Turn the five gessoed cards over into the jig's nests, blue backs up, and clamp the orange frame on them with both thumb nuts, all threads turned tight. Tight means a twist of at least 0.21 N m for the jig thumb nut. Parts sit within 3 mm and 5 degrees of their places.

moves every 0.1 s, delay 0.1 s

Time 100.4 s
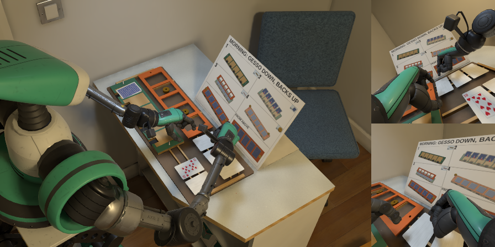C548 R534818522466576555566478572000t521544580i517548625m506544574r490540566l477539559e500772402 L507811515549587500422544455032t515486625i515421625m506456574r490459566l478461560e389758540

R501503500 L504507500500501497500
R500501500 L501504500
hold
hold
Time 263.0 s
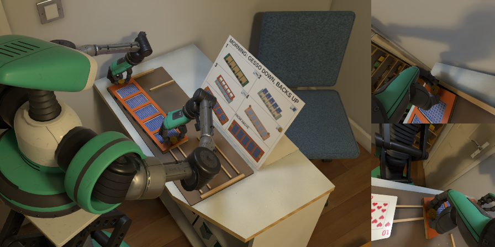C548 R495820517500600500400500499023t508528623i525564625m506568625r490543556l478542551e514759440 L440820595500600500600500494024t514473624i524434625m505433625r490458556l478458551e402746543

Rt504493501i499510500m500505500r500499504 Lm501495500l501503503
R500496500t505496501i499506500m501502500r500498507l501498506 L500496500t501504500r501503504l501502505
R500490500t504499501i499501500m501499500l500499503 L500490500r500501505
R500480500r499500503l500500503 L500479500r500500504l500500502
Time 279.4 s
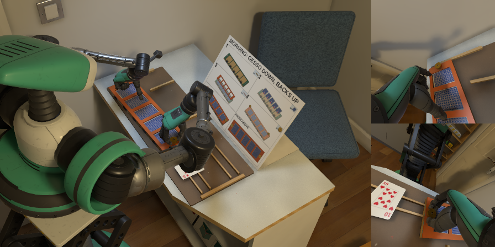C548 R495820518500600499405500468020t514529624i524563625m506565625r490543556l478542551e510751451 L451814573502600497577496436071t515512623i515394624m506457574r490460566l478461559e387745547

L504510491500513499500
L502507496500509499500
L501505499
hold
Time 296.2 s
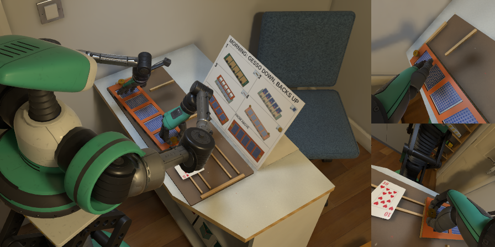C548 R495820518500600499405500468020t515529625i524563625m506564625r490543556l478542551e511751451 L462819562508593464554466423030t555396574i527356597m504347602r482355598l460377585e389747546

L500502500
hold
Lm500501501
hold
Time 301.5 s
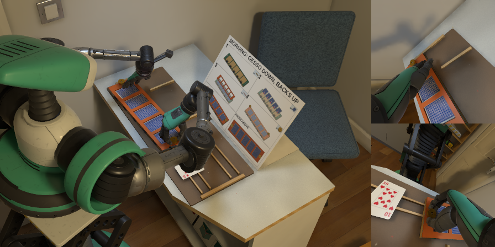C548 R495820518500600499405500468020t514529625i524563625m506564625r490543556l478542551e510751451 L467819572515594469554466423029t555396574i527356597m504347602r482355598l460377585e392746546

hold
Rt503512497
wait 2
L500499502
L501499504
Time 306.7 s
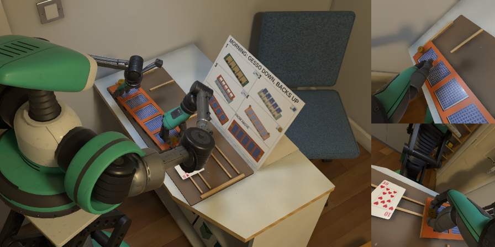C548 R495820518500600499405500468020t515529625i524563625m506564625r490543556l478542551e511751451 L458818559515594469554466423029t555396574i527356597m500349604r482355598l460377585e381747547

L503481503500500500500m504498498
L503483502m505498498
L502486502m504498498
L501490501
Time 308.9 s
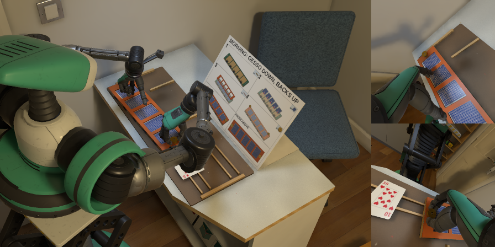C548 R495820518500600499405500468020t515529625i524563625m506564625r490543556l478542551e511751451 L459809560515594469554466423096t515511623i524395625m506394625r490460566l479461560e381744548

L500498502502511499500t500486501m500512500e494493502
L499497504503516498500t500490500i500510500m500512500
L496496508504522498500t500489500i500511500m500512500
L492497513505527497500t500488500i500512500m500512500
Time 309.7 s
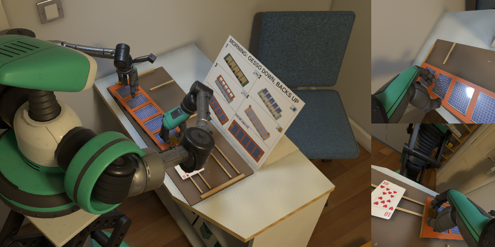C548 R495820518500600499405500468020t515529625i524563625m506564625r490543556l478542551e510751451 L455808569503596474498474404041t515481625i524425626m506425625r490460566l479461560e369739549

L485500525506533496500i500503500e471489496
L485500526506533496500t501493499i500505499m500504499r500500498l500500498
L485500526507533495500t500499500i500501500m500501500r501500500l501500500
L485501525506533495500i500499500r500500501
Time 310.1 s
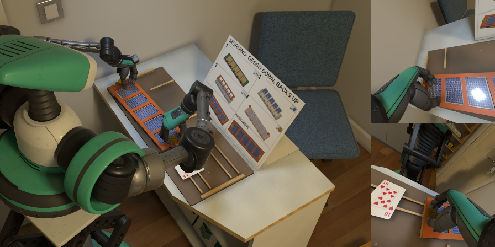C548 R495820518500600499405500468020t515529625i524563625m506564625r490543556l478542551e510751451 L449808580497598481454482413032t515477624i524430625m506429625r490460565l478461559e358736547

Rt501512497 L485502525506533496500l500500501
L486503524506533496500m500499500
L488504521506532496500
L490504518506530496500
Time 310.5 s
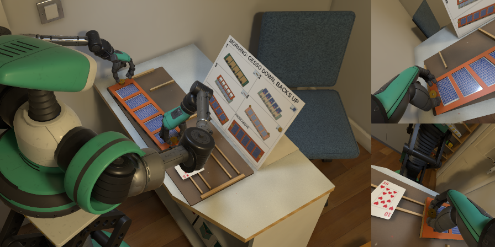C548 R495820518500600499405500468020t514529625i524563625m506564625r490543556l478542551e510751451 L443810589496599491419492442035t515478625i524428625m506428625r490460566l478461560e352734545

L492504514506527496500
L494504510505523497500
L497504505504518498500
L499503502503512499500
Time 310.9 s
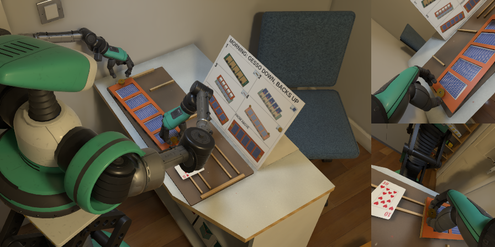C548 R495820518500600499405500468020t514529625i524563625m506564625r490543556l478542551e510751451 L440811595499600498404499473035t515478625i524428625m506428625r490460566l478461560e351736545

L500502500501507499500
hold
hold
hold
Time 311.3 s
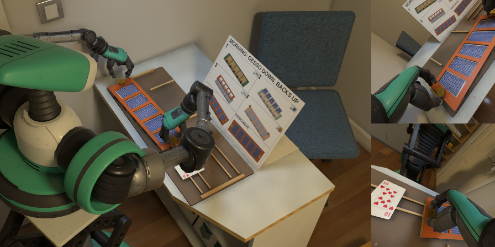C548 R495820518500600499405500468020t514529625i524563625m506564625r490543556l478542551e510751451 L440812595500600500402500482035t515478625i524428625m506428625r490460566l478461560e352737545

hold
L499506500501500501500t500499500
L499512499t500494499i500502500m500502500r500500499l501500499
L499517499t500498500r500499500l501500500
L500516499t500496499
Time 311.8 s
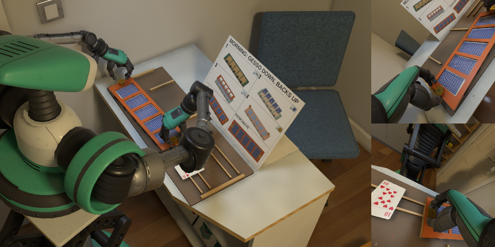C548 R495820518500600499405500468020t514529625i524563625m506564625r490543556l478542551e510751451 L440814595500600500402500482033t515477624i524429625m506428625r490460566l478461560e353738545

L501513500t500502500e504502501
L500509500
L500504500
hold
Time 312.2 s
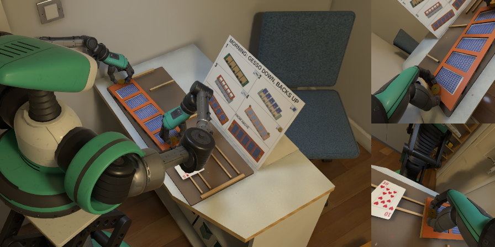C548 R495820518500600499405500468020t514529625i524563625m506564625r490543556l478542551e511751451 L440820595500600500402500482031t515476624i524430625m506429625r490459566l479461560e354739545

hold
L500500499
hold
Lt500496500i500505500m500505500
L501500499
Lt500496500i500505500m500505500
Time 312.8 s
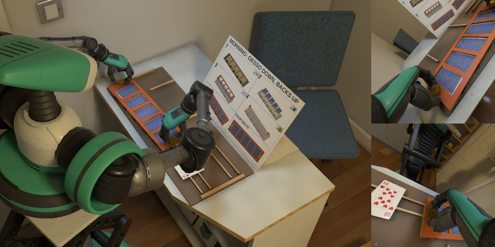C548 R495820518500600499405500468020t514529625i524563625m506564625r490543556l478542551e511751451 L440820595500600500402500482027t515475624i524432625m506432625r490459566l479461560e354740545

Lt500496500i500499500m500505500
Lt500499500i500499500m500505500
Lt500497499i499504499m500501499r500500499
L500500499499493500500t501492498i499506499m500503498r500500497l500500498
L500500499499481500500t501495499i500504500m500502499
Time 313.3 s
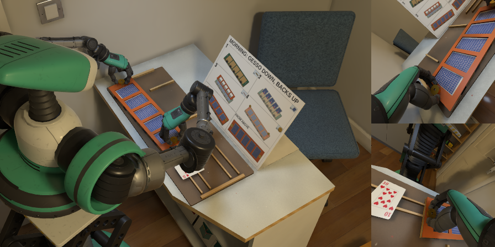C548 R495820518500600499405500468020t514529625i524563625m506564625r490543556l478542551e511751451 L440820595500600500402500482023t515472624i524434625m506435625r490459566l479461560e354740545

L500500499500472500500t501494499i500503499m500503499r500500497l501500497
Rt503512497i498492498 L500500498500469500500t502493499i499504499r500500497
L501500498500468500500t502492498m500504498l501499497
L501500498500468500500t503491498i499506499m500506498r500500497
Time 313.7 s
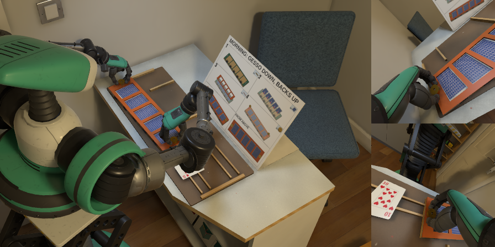C548 R495820518500600499405500468020t514529625i523563625m506564625r490543556l478542551e511751451 L440820595499600500412499452022t514471624i524435625m506435625r490460562l479461557e352737545

L501500498500463500500t503489497i499507498l500500498
L501500499500456500500r500499497l500500498
L502500499500450500500l500500498
L502499499500445501500r500499498l500499498
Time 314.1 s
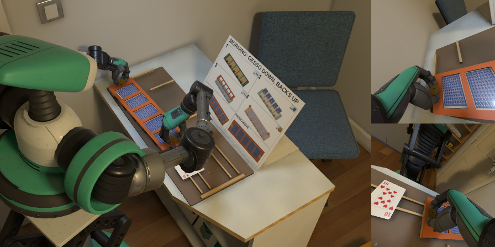C548 R495820518500600499405500468020t515529625i523563626m506564625r490543556l478542551e511751451 L440820595500600499455500411021t514471624i524435625m506435625r490459559l479460553e352739545

L502499499500442501500
L501499500500441501500t504489497r500499498l500499499e547518504
L501499500501441501500
L501499500500440501500
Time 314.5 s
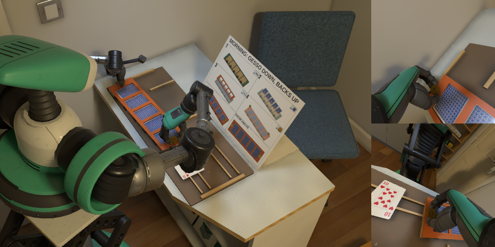C548 R495820518500600499405500468020t515529625i523563626m506564625r490543556l478542551e511751451 L440820594501600500532499405021t514472624i524435625m506436625r490458556l478459552e366746546

L501499500500440501500
L501499500499440501500e559508492
L501498500499445501500
L500498500499454501500
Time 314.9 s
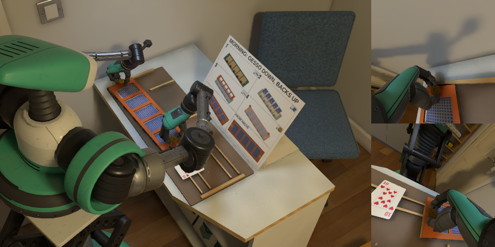C548 R495820518500600499405500468020t515529625i523563626m506564625r490543556l478542551e510751451 L440820594501600500591500458021t515472624i524436625m506436625r490458556l478459551e387752544

L499499499500468501500
L499499499500484500500i499504499r499499500l500499499
hold
hold
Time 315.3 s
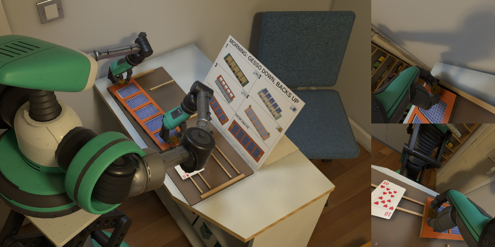C548 R495820518500600499405500468020t515529625i523563626m506564625r490543556l478542551e511751451 L440820594500600500600500494021t515472624i523436625m506436625r490457556l478458551e401752541

L500499500500496500500t502490498i500504499m500503499
L500499500500495500500t501496499i500501499m500501499
L500499500500507501500t500501500i500499500m500499500
L500499500500524501500m500499500
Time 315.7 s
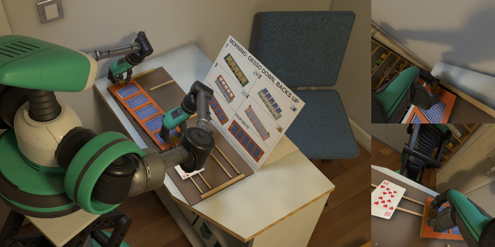C548 R495820518500600499405500468020t515529625i523563626m506564625r490543556l478542551e511751451 L440820594500600500600500498022t514473624i524435625m506436625r489457556l478458551e403751541

L499499501500542500500t500502500i500498500m500498500e456501512
L499500500499553500500t500502500i500498500m500498500
L500500499499559500500t500503500i500497500m500497500
Rt501512497 L501500498499561500500t500502500
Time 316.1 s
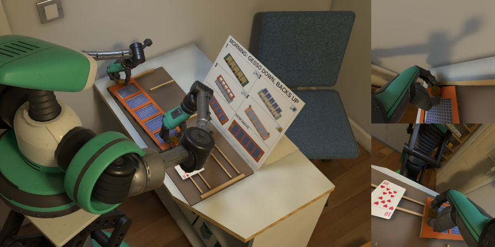C548 R495820518500600499405500468020t515529625i523563626m506564625r490543556l478542551e510751451 L440820595500600500587500451027t515476624i524433625m506434625r489457556l478458551e388752544

L500500498500561500500t500501500i500498500m500497500r500500502l501501502e444484505
L500500499500560500500r500500504l500501502
L500500499499560499500i500499500r500501504l501502505
L501499500499560499500r501504505l500501503
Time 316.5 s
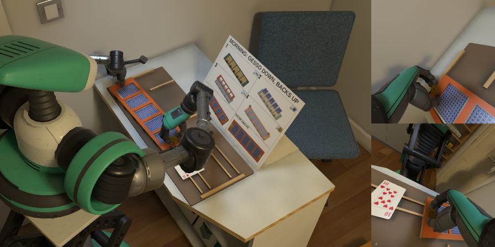C548 R495820518500600499405500468020t514529625i523563626m506564625r490543556l478542551e511751451 L440820594499600500522500402031t515477624i524431625m506430625r490457558l478459552e367746546

L500499500500557499500r501503504l501502504e466481495
L500499500500553499500r500501505l501502503
L500498501500546498500l501501503e486483499
L500499502500539498500
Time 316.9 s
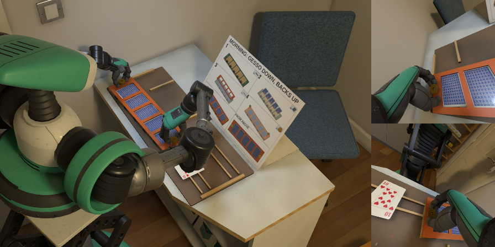C548 R495820518500600499405500469020t514529625i523563626m506564625r490543556l478542551e510751451 L440820594498600500439499421032t515477624i524430625m506430625r490460565l479462558e353740545

L501498503500533498500
L501498502500531499500l500499501
L500499502500532500500
L500499502500532500500
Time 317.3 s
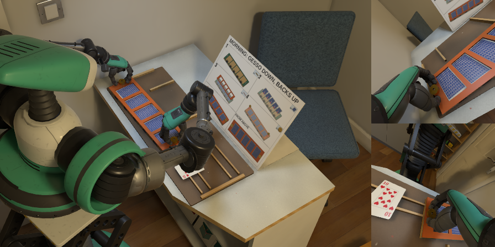C548 R495820518500600499405500468020t514529625i523563626m506564625r490543556l478542551e510751451 L440820594499600500410499457032t515477624i524430625m506430625r490460566l479461559e352736545

L500499501500523499500
hold
hold
hold
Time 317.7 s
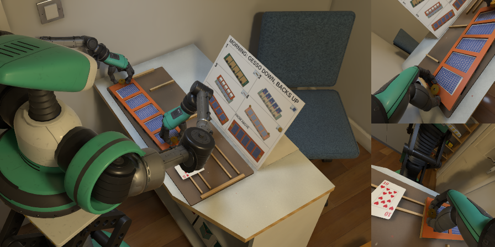C548 R495820518500600499405500468020t514529625i523563626m506564625r490543556l478542551e511751451 L440820595500600500402500482032t515477624i524430625m506430625r490460566l479461560e355739545

L501500500500500500500t500498500i500501500m500501500
L501501500t500495500i500504500m500505500
L501501500
Lt500496500i500504500m500505500
Lt500496500i500504500m500505500
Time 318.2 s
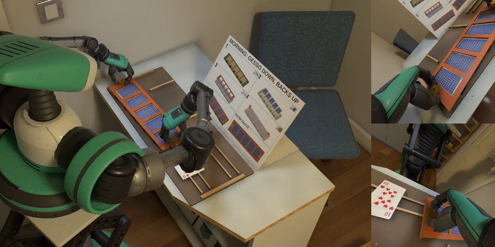C548 R495820518500600499405500468020t514529625i523563626m506564625r490543556l478542551e510751451 L440820595500600500402500482025t515473624i524433625m506434625r490460566l479461560e355739545

L500500500500499500500t500501500i500502500m500501500
L500500500500488500500t501496499m500502499r500500499
L499500499500476500500t501490498i499503499m500504498r500500497l500500498
L500499498500470500500t501487496i499505498m500505497
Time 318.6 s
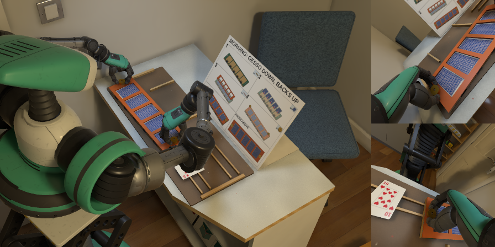C548 R495820518500600499405500468020t514529625i523563626m506564625r490543556l478542551e510751451 L440820595500600500403500476023t515473624i524435626m506435625r490460566l479461560e355739545

L500499498500469500500t501488497i499506498m499506498r500500497l501500497
L501499498499469500500i499508498m499508497r500500497
L501499499500467500500t503489497r500500497l501499498
L501499499500461500500r500500497l500500498
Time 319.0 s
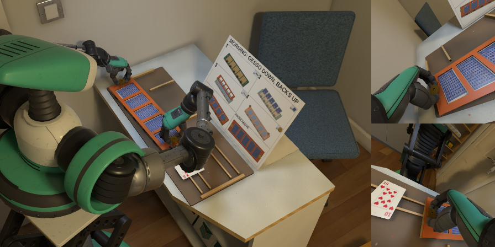C548 R495820518500600499405500468020t514529625i523563626m506564625r490543556l478542551e511751451 L440820595500600499424499435020t514470624i524435625m506435625r490460562l479460556e352736545

L501499499500456500500i499507498r500500497l500500498
L501499499500450500500
L502499499500445501500m500507498r500499498l500499498e533515506
L502499499500441501500
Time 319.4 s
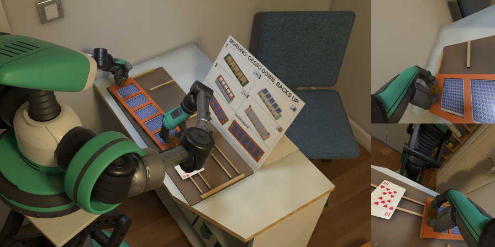C548 R495820518500600499405500468020t514529625i523563626m506564625r490543556l478542551e510751451 L440820595501600500477500403020t515471624i524435625m506436625r490460559l479460554e356740545

L501499499500440501500
L501499499500440501500r500499499l500499498e552516501
L501498499499440501500
L501498499499440501500
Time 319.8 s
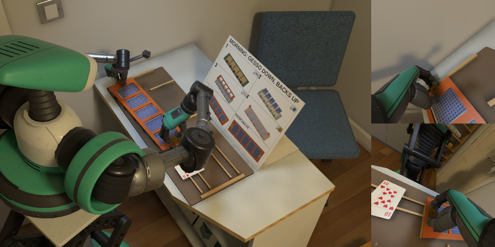C548 R495820518500600499405500468020t514529625i523563626m506564625r490543556l478542551e511751451 L440820595501600501555500416020t515471624i524436625m506436625r490459557l478459551e373747547

L500499499499440501500t502487497i499506499r499499499
L500498499499448501500
L500498498499458501500
L500499498499474500500
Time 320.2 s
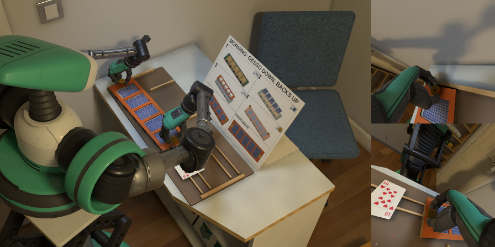C548 R495820518500600499405500468020t514529625i523563626m506564625r490543556l478542551e511751451 L441820594500600500595500470020t514472624i524436625m506437625r490458556l478458551e394751543

L500499498500488500500
hold
hold
hold
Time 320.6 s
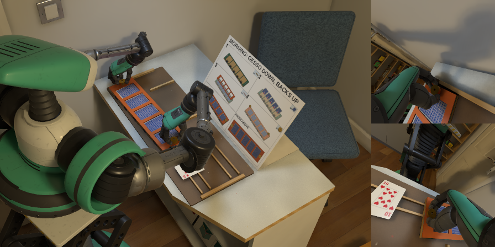C548 R495820518500600499405500468020t514529625i523563626m506564625r490543556l478542551e511751451 L440820594500600500600500494020t515472624i524436626m506437625r490458556l478458551e402751541

Lt501491498i499504499m500504499r500499500
Lt500498500i500501500m500501500r500499500
Lt500501500i500499500m500499500r500501500
Lt500501500i500499500m500499500r500501500
Lt500502500i500498500m500498500
Lt500502500i500498500m500497500
Lt500506500i500493500m500493500r500501502l500501501
Lt500505500i500494500r500502503l501502505
Lt500503500i500497500r500501506l500501504
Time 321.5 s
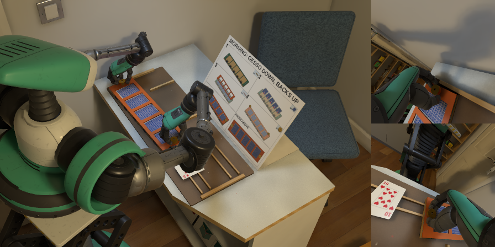C548 R495820518500600499405500468020t514529625i523563626m506564625r490543556l478542551e511751451 L440820594500600500600500493027t515475625i524432626m506433626r490458556l478458551e401751541

Lr500500504l501502504
L500499500r500500503l501501504
Lr500500502l501500504
Lr500500502
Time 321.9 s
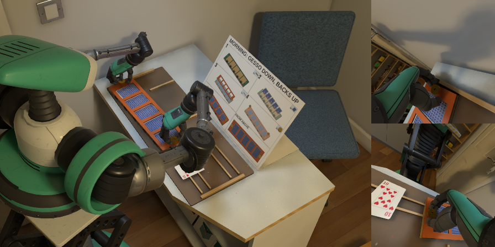C548 R495820518500600499405500468020t514529625i523563626m506564625r490543556l478542551e511751451 L440820594500600500600500493036t515479625i524428626m506428626r490460562l479461557e401751541

Lr500500502
Lr500500502l500500501
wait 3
L501497500
L502491499500501500500
